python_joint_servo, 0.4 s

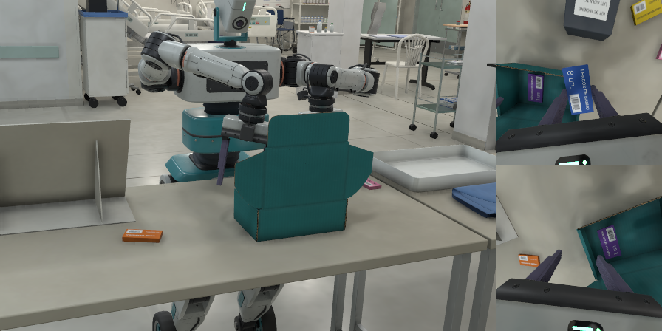R joints 112 12 -122 62 -63 85 -110, 567 -148 121, -3 -14 -99, 49 86 -14, 88. L joints 91 21 -81 78 -92 100 -105, 527 96 122, 2 1 -100, -31 95 0, 57. Torso joints 297. Base. Camera 1892 -666 607, -89 36 -29, 37 93 3
right.servo_j([1.961, 0.215, -2.133, 1.090, -1.095, 1.479, -1.913])
right.gripper.move(0.088)
left.servo_j([1.592, 0.361, -1.410, 1.367, -1.607, 1.738, -1.825])
left.gripper.move(0.057)
torso.move(0.297)
base.move(0.000, 0.000, 0.000)

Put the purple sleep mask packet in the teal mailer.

right.servo_j([1.966, 0.320, -2.201, 1.090, -1.190, 1.600, -1.412])
left.servo_j([1.591, 0.100, -1.445, 0.972, -1.652, 1.670, -2.269])
left.gripper.move(0.048)
